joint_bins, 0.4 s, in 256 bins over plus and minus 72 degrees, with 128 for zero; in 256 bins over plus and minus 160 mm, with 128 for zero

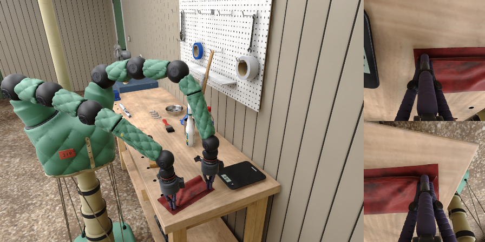R joints -42 108 4 32 -19 46 15, 475 349 22, 6 8 -99, 66 -75 -2, 4. L joints 48 60 5 77 -32 26 21, 429 557 21, 0 0 -100, 67 -75 0, 4. Torso joints 493. Camera 1256 78 832, -83 35 -43, 40 92 -3

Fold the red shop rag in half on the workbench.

128 127 128 128 128 128 128 56 128 128 128 128 128 128 128 55 128
